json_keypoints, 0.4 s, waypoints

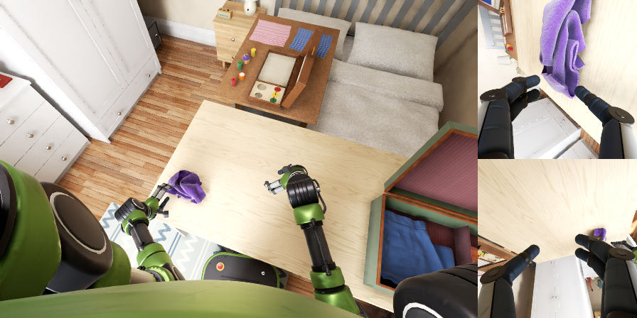R 448 -79 234, 27 42 -87, -84 55 0, 52, tips 0 -35 145, 12 34 147, -12 34 146. L 385 370 67, 79 -21 -57, -55 15 -82, 51, tips 0 35 145, 12 -33 147, -12 -33 146. Base. Head 8 62. Camera 95 9 1029, 46 7 -88, 14 -99 0
{"right": {"points": [415.4, -129.1, 338.4, 478.0, -98.5, 234.2, 417.6, -59.0, 234.5], "thumb": [0.0, -35.4, 145.4], "index": [11.5, 34.1, 146.7], "middle": [-11.5, 33.7, 146.4]}, "left": {"points": [289.8, 395.2, 135.3, 365.2, 375.0, 37.5, 404.4, 364.4, 95.7], "thumb": [0.0, 34.7, 145.2], "index": [11.5, -33.4, 146.6], "middle": [-11.5, -33.4, 146.4]}, "base": [0.0, 0.0, 0.000], "head": [0.141, 1.083]}

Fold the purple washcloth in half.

{"right": {"points": [415.6, -129.0, 338.2, 478.4, -98.6, 234.1, 417.6, -58.7, 234.4], "thumb": [0.0, -35.7, 145.4], "index": [11.5, 34.4, 146.7], "middle": [-11.5, 33.9, 146.4]}, "left": {"points": [314.3, 372.2, 128.2, 387.4, 365.4, 26.8, 430.8, 361.8, 83.5], "thumb": [0.0, 34.4, 145.2], "index": [11.5, -34.2, 146.7]}}
